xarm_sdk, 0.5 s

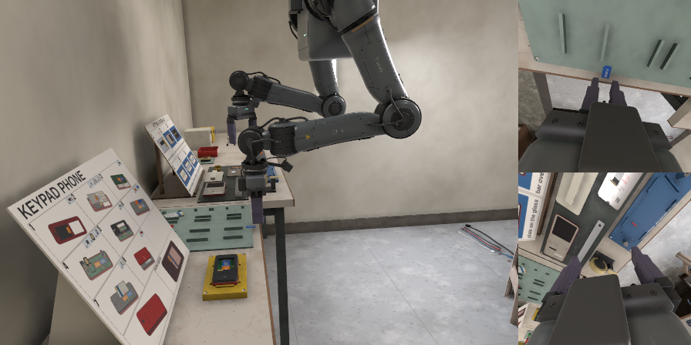R 284 -242 976, 0 0 -100, -71 -71 0, 94. L 253 220 833, 0 0 -100, 1 -100 0, 23. Base. Camera 265 1272 1213, -2 -97 -24, -100 3 -5
right.set_servo_cartesian([284.4, -241.8, 975.5, 179.9, -0.1, -45.1])
right.set_gripper_position(850)
left.set_servo_cartesian([252.7, 219.7, 832.8, 179.8, 0.0, 0.5])
left.set_gripper_position(208)
base.move(0.0, 0.0, 0.0)

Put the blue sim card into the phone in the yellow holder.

left.set_servo_cartesian([252.8, 219.8, 815.3, 179.8, 0.0, 0.0])
